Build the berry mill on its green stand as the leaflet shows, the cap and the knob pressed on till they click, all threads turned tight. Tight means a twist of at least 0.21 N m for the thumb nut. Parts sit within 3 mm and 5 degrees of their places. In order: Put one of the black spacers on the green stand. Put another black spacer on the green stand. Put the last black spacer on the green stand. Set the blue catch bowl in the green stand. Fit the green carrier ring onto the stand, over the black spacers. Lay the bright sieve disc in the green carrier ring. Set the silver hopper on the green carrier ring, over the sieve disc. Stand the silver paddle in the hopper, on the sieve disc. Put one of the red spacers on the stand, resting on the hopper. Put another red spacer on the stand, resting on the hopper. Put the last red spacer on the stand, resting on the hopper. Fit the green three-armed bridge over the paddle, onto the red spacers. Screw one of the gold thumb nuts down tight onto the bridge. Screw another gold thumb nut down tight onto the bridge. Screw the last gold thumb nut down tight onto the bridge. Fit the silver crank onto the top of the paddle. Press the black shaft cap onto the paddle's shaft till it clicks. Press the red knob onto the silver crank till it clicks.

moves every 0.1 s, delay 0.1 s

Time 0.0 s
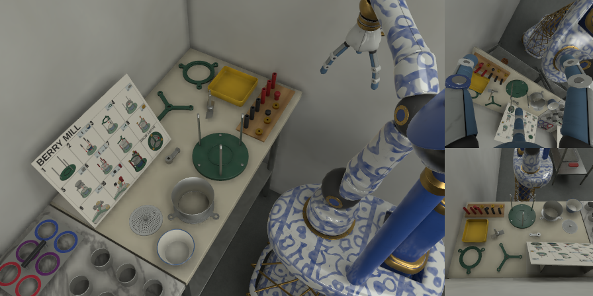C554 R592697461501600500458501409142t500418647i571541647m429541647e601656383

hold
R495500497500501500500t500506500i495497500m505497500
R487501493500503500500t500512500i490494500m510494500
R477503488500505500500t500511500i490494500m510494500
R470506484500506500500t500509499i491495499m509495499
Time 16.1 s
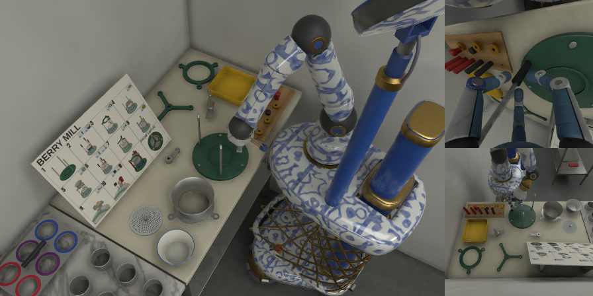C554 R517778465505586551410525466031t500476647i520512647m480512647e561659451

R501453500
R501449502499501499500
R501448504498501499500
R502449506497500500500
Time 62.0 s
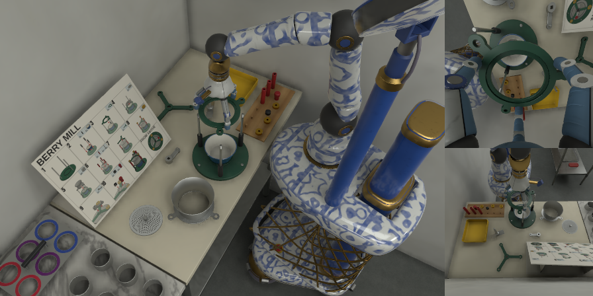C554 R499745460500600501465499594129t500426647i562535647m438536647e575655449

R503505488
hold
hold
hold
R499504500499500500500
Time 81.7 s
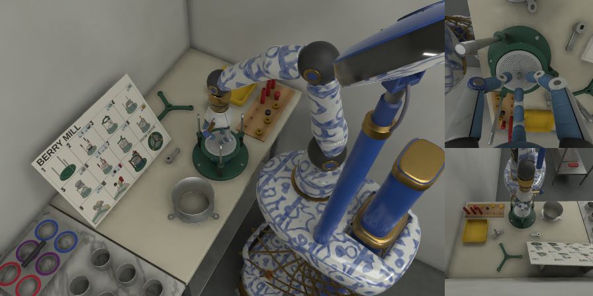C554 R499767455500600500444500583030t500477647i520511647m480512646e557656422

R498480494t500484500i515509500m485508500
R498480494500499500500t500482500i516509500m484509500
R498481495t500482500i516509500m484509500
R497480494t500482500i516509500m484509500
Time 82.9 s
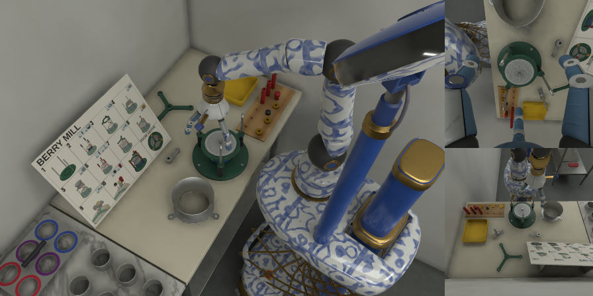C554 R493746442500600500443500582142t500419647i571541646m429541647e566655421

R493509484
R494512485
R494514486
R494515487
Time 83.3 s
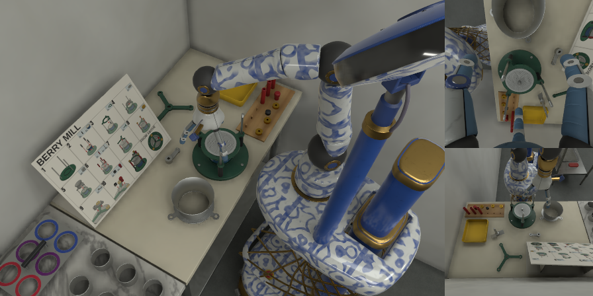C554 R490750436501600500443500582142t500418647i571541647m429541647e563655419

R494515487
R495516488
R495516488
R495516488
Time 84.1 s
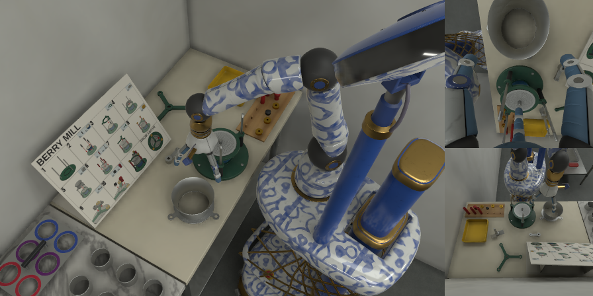C554 R485764425501600500443500582142t500418647i571541647m429541647e553658416

R494514487
R494514486
R494512486500499501500
R494511485
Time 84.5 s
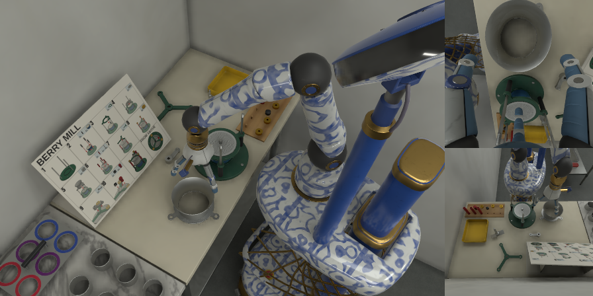C554 R483771419501600500443500582142t500418647i571541647m429541647e547659414

R494509486e491504490
R494508487
R494506488
R495505489
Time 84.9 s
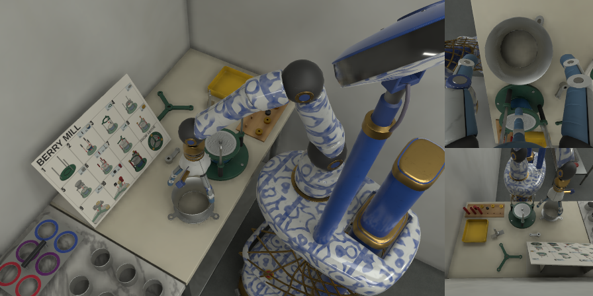C554 R480775413500600500442500582142t500418647i571541647m429541647e544661410

R496504490
R497504491
R497503493
R497502494
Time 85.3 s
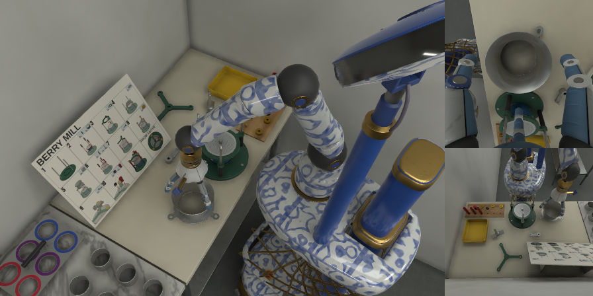C554 R478777409500600500442500582142t500418647i571541647m429541647e541662409

hold
R500500499
hold
hold
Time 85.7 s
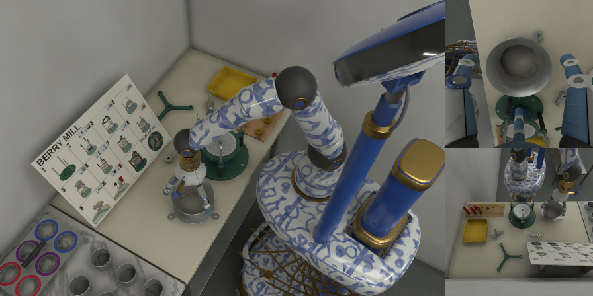C554 R477777408500600500442500582142t500418647i571541647m429541647e541663408

R499506500
R499513500
R499516500
R500515500
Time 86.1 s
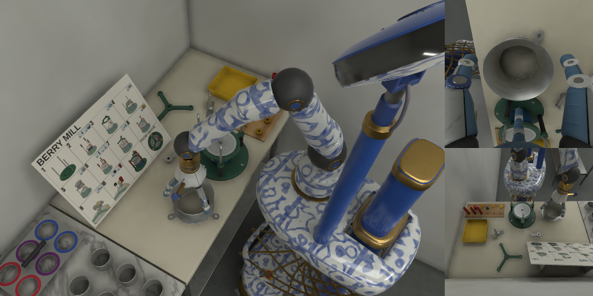C554 R477782408500600500442500582142t500418647i571541647m429541647e538664408

R500513500
R500511500
R500506500
R501502501
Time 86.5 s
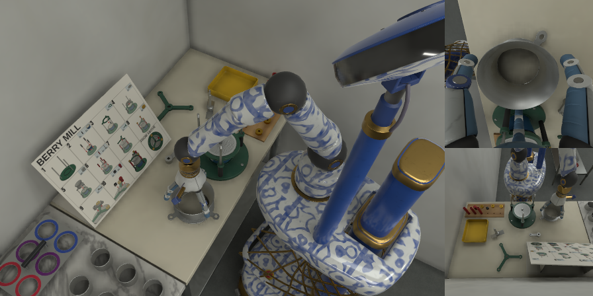C554 R477786408500600500442500582142t500418647i571541647m429541647e535666407

hold
Rt500503500i497499500m502499500
Rt500505500i495497500m504498500
hold
Rt500504500i497498500m503498500
Rt500503500i497498500m503498500
Rt500501500i496498500m503498500
Rt500498500i501500500m503498500
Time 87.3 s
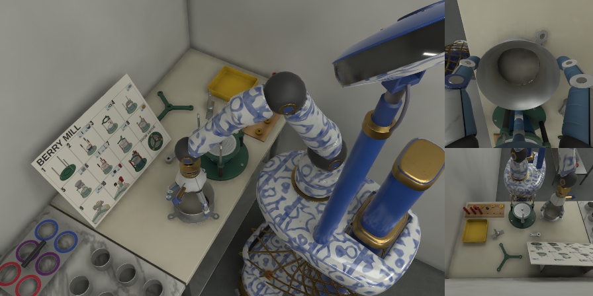C554 R477786408500600500442500582134t500423647i564537647m436537647e535666407

Rm503498499
Rm500500499
Rt500506501i493496501m504498501
Rt500511502i486492503m510494503
Rt500514503i482490503m515491504
Rt500512502m515491503
hold
Rm514492502
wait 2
R501490501500499500500
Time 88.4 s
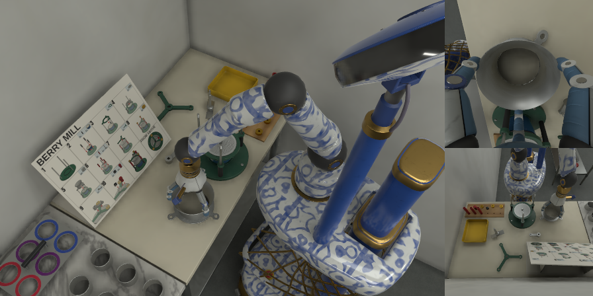C554 R477786408500600500442500582129t500425647i563537647m439535647e535666407

R501479502500498500500
R503467505500496500500
R504460508500494500500
R504454509500493500500
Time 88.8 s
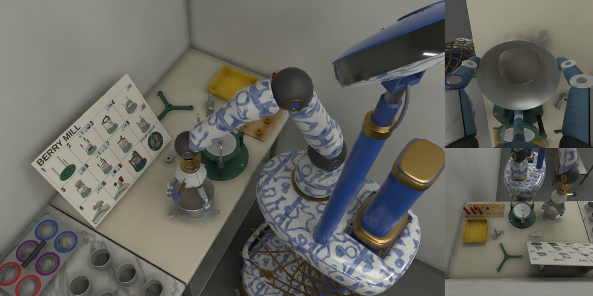C554 R478776409500600500439500579129t500425647i563537647m439535647e544661410

R504451510500493500500
R504450510500493499500
R504449510500492499500
R505450511500492499500
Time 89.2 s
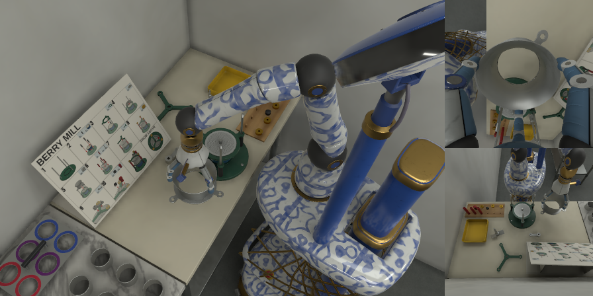C554 R480755414500600500430500572129t500425647i563537647m439535647e555657415

R507452515501490499500
R510457522501487499500
R513464530500483500500
R516477539500479500500
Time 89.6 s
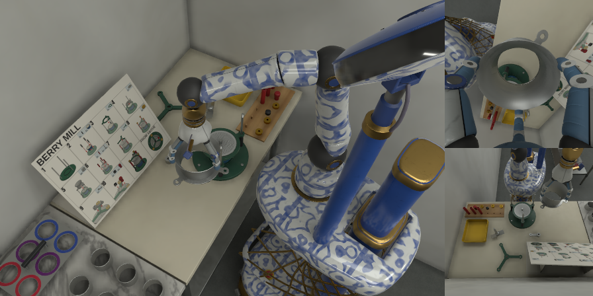C554 R483736421500600500419500559129t500425647i563537647m439535647e564655418

R519488545500477499500
R519495547500476499500t500512503i485489503m514493503
R519498546501475499500
R519499543501475499500
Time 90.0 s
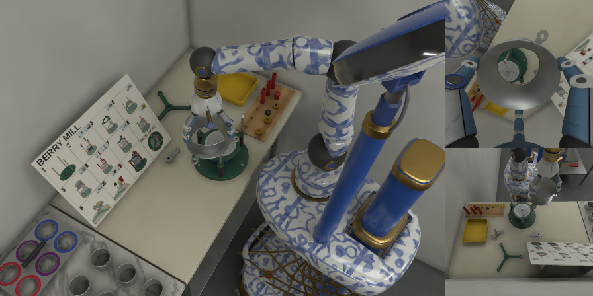C554 R492731443500600500403500523129t500425647i563536647m439535648e570654421

R517499538500476500500
R513500531500480500500
R509500523501485499500
R505499512501492499500
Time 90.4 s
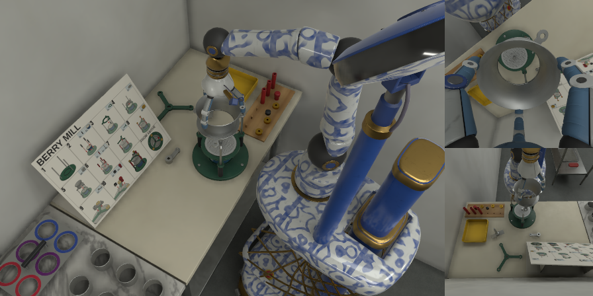C554 R499731456500600500400500493130t500425647i563536647m439535648e571654422

Ri484490503m513492502
hold
hold
R499506500
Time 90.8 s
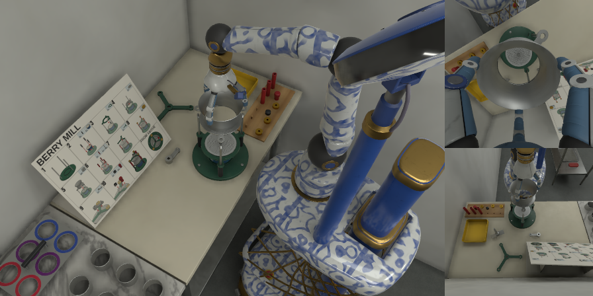C554 R499731457501600500400501491129t500425647i563536647m439535648e572654422

R499511501501499500500
R499511501
R500509500500500500500
R500508500
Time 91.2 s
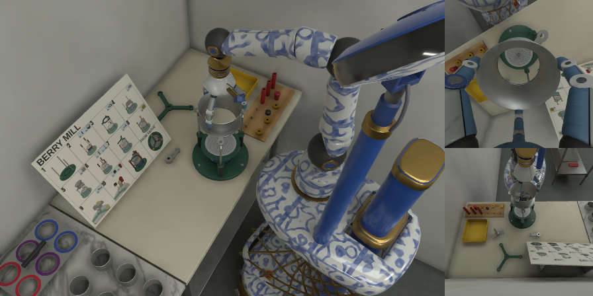C554 R499735457501600501400501490129t500425647i563536647m439535648e570654422

R500508500
R500508500
R500507500
R500506500500498500500
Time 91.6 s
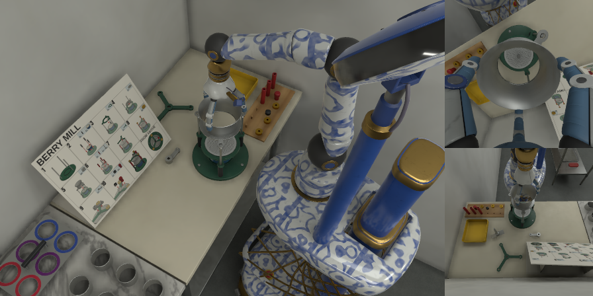C554 R499740457501600501400501491129t500425647i563536647m439535648e569654422

R500506500500495500500t499513502m512493502
R500506500
R500505501
R500504501500501501500
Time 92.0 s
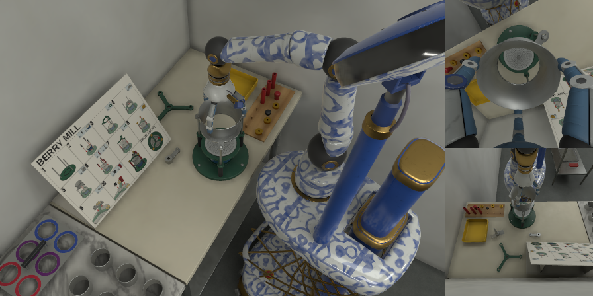C554 R499742457501600501401501487129t500425647i562537647m438534648e568654422

R500503501500504500500
R499503501500505500500
R500503500500505500500
R500502500500501501500
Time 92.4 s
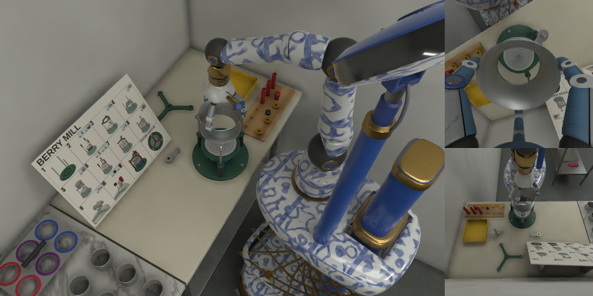C554 R499743457501600501400501493129t500425647i564536647m440535648e568655422

R500501500500497500500
hold
hold
hold
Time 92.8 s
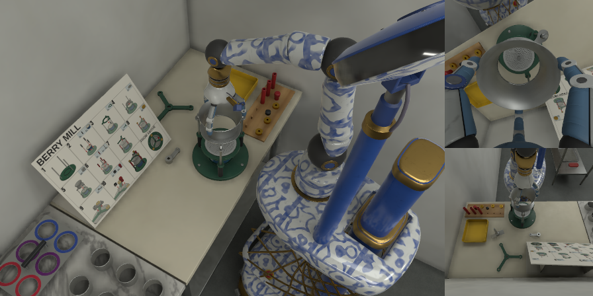C554 R499744457501600501400501491129t500425647i563537647m440535648e567655422

R500511500
R500523500
R500531500
R500534500
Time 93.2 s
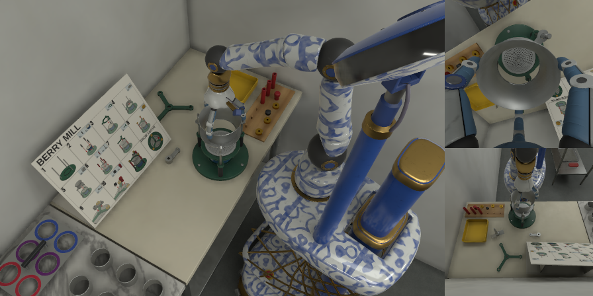C554 R499752457501600500400501491129t500425647i563537647m439535648e564655423

R500531500
R500525500t499513503i483489503m511494502
R500517500
R500512500
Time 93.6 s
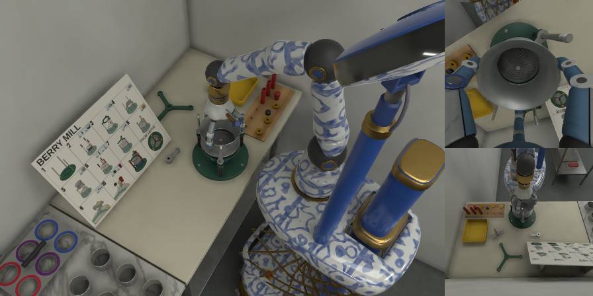C554 R499764457501600500400501491129t500425647i563536647m439535648e557656423

R500506500
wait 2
R500502501t500507502i492495502m505497501
Rt500501500i500500501m500500501
Rt500499500i501500500m499501500
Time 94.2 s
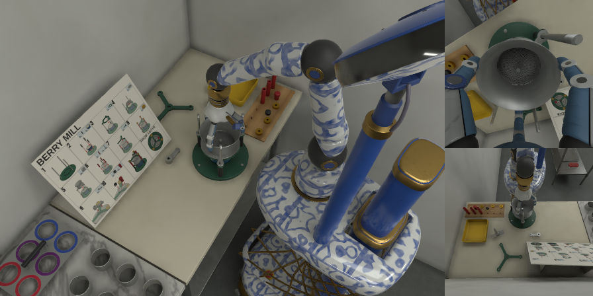C554 R499765457501600500400501491131t500424647i564537647m439535648e557657423

Rt500499500i501500500m499501500
Rt500498500i501500500m498501500
Rt500498500i501501500m497501500
Rt500495500i505503500m493504500
Rt500496500i505503500m493504499
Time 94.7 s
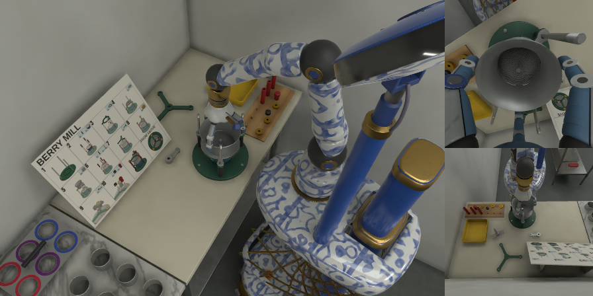C554 R499766457501600500400501491140t500419646i568539647m434538648e556657423

Rt500498500i503502500
hold
Rt500501500
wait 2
R500497500m499501500
R500493500
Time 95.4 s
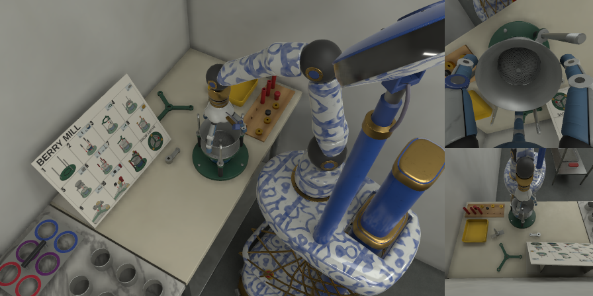C554 R499765457501600501400501491142t500418646i571541646m429541647e557656423

R500491499
R500490499t500504500i497499500m503498500
R500488500t500509500i492496500m508496500
R500486501t500512500i489494500m510494500
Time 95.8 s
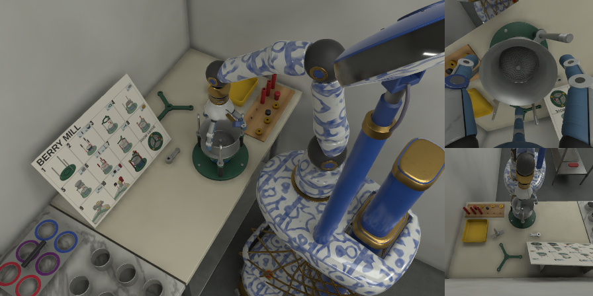C554 R499761457501600501400501491139t500423647i567539647m433539647e560656423

R500484501500499500500t500511500i490494500m509495499
R500483502500498500500t500508500i490494500m509495499
R499482505500498500500t500505500i490494500m509495500
R498482508500497500500t500504500i490494500m510494500
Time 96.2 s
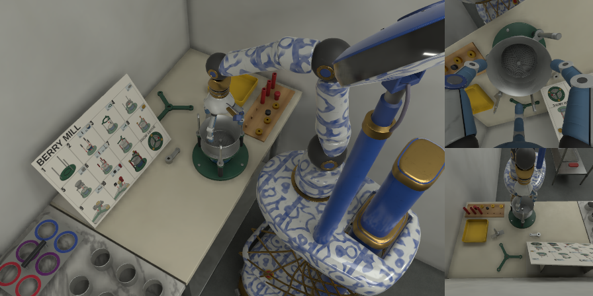C554 R499754458501600501401501489112t500435647i554531647m445532647e563655423

R498484511500495500500t500505500i490494500m510494500
R498487514500493500500t500507500i490494500m510494500
R497492518500492500500t500508500i490494500m510494500
R496496520500491500500t500509500i490494500m510494500
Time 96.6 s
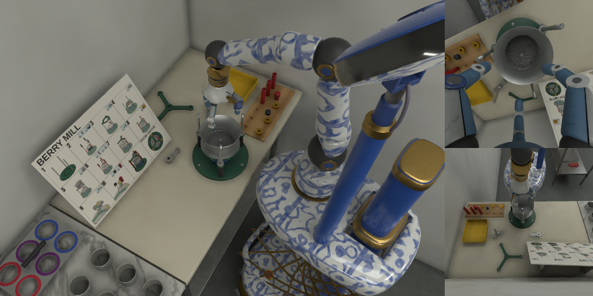C554 R498748464500600501402501479088t500442647i542524647m457525647e562655424

R496500521500491500500t500509500i490494500m510494500
R496503520500491500500t500509500i489494500m510494500e484504501
R496505520500491500500t500509500i489494500m510494500
R496506519501491500500t500512500i489494500m511494500
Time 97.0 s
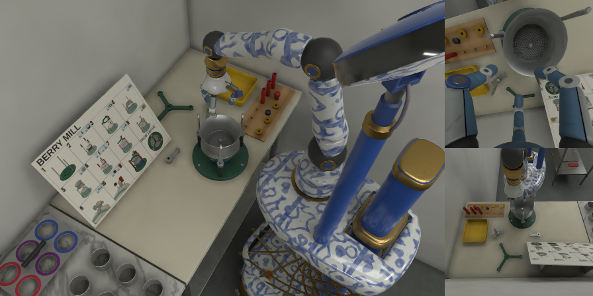C554 R496749473501600500406501466062t500454647i530517647m469518647e555657425

R497507520501491501500t500512500i490494500m511494500
R497507520500491501500t500512500i495497500m505497500
R496507519500492500500t500512500i496498500m505497500
R496507519501492500500t500507500m502499500
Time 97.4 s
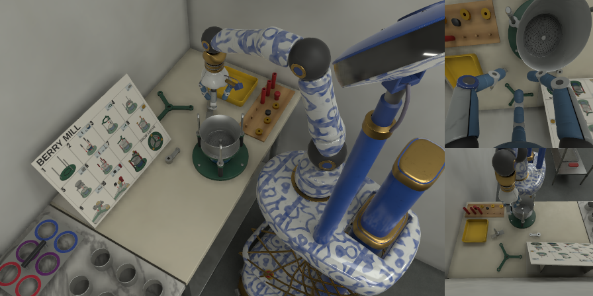C554 R495752481501600500411500454038t500469647i521512647m478513647e549659428

R496507519501491500500t500503499i494496498m507496498
R497507520500491500500t500502500i499500500m501499500
R497507520500491501500t500502499i499499499m502499499
R496506520501491501500t500506499i495497498m505497498
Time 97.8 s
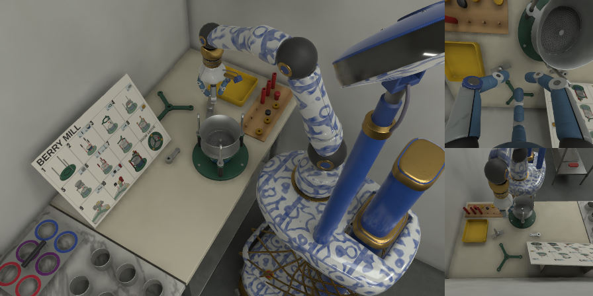C554 R493755490500600500418500443030t500473646i518511646m481511646e543662433

R497506519501491500500t500503500i502501500m499501500
R496507519500491500500t500502499i498499499m503498499
R496507519500491501500t500500501i504502502m496502502
R497507520501492501500i503502501
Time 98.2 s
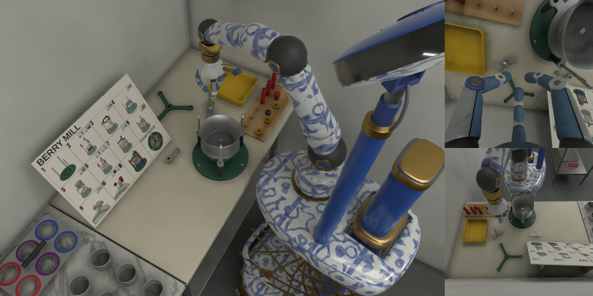C554 R492758498500600500427500432026t500477646i517510646m483510645e539666438

R497507519501492500500m497502501
R496506518500492500500
R497505517500492500500
R498506516501493501500
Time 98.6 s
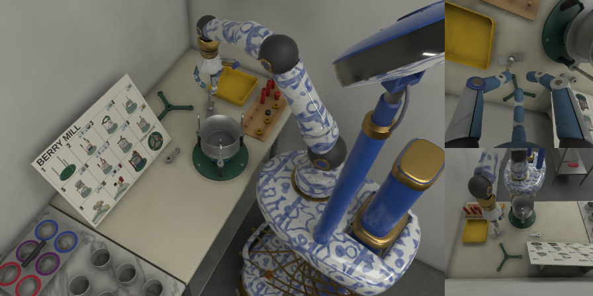C554 R490761506500600500435500424030t500477647i520512647m480511647e535670444

R497507513501494501500
R497507511500495500500
R499507508500496500500
R499508506
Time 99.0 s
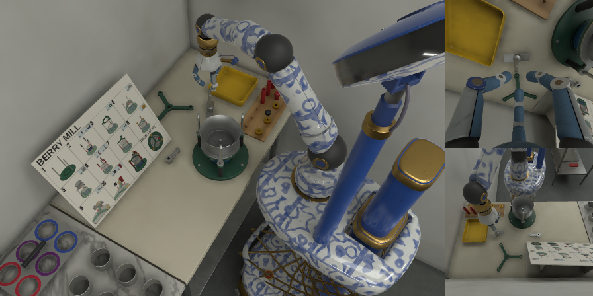C554 R489764511500600500442500419030t500477647i520512647m480512647e533673448

R500507503
R500506501
R500504500
hold
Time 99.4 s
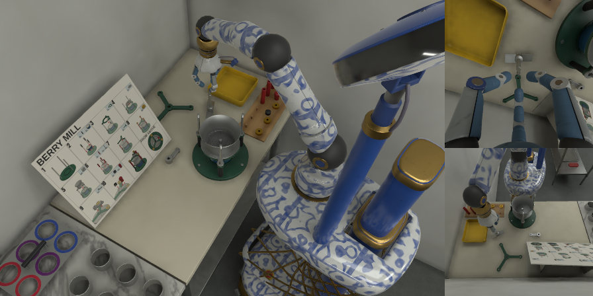C554 R489767512500600500442500419030t500477647i520512647m480512647e532673449

R500500500500499500500
hold
hold
R501507500
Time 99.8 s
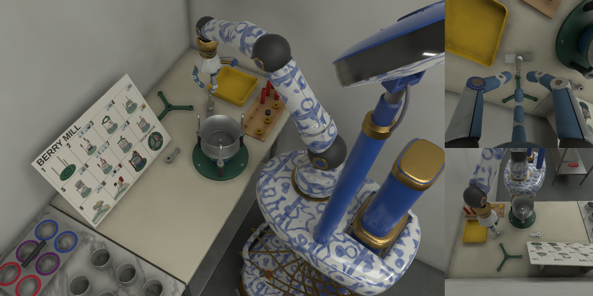C554 R489767512500600500443500418030t500477647i520512647m480512647e532674449

R501515500
R501518500
R501518500
R500518500e492506501
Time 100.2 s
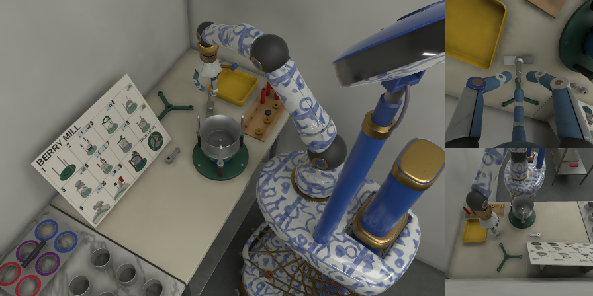C554 R490775512500600500443500418030t500477647i520512647m480512647e531675450

R499516500
R500514500
R501512500
R501507500
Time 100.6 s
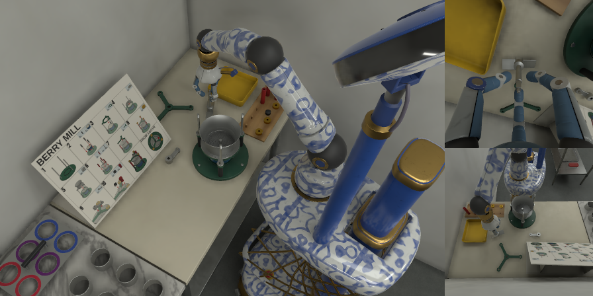C554 R490780512500600500443500418030t500477647i520512647m480512647e528678451

hold
R500500500
Rt500503500i498499500m502499500
Rt500505500i496497500m504498500
Rt500505500
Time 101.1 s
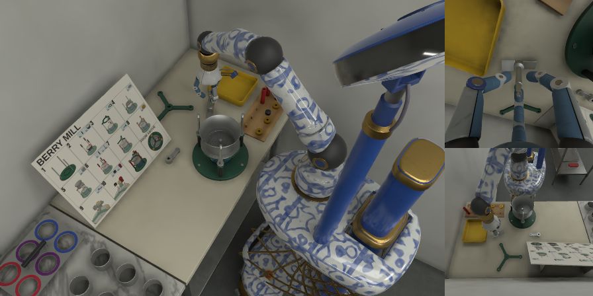C554 R490781512500600500443500418028t500478647i519511647m481511647e528678452

Rt500505500i496497500m504497500
Rt500505500i496498500m504497500
Rt500505500i496498500m504497500
Rt500505500i495498500m505498500
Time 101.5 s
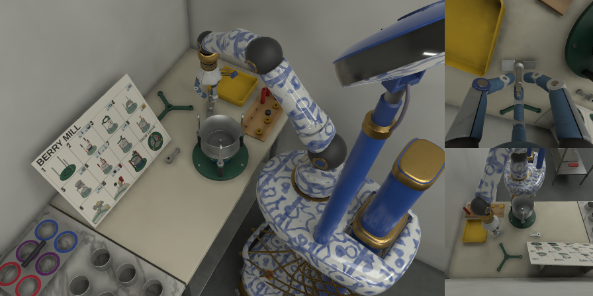C554 R490781512500600500443500418016t500485647i515508647m486508647e528678452

Rt500505500i495498500m505498500
Rt500501500i495497500m505497500
Rt500502499i499499499m501499499
Rt500507497i493496496m507496496
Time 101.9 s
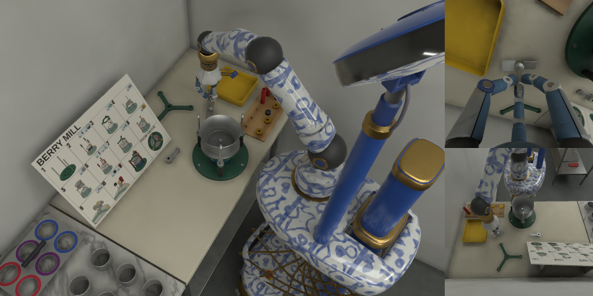C554 R490781512500600500443500418009t500487647i511506648m489506647e528678452

Rt500512494i487493492m513493492
Rt500514492i483490489m516491489
hold
Rt500512493
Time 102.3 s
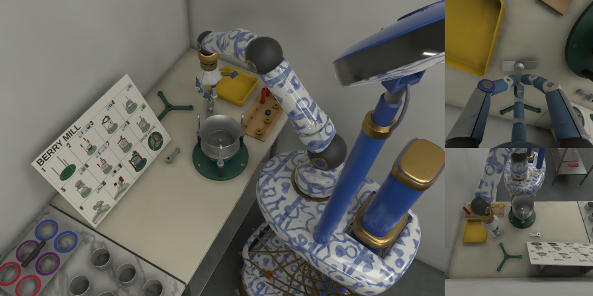C554 R490781512500600500443500418006t500490646i510506646m491506646e528678452

hold
Rm515491491
R500497500
R500489499500501500500
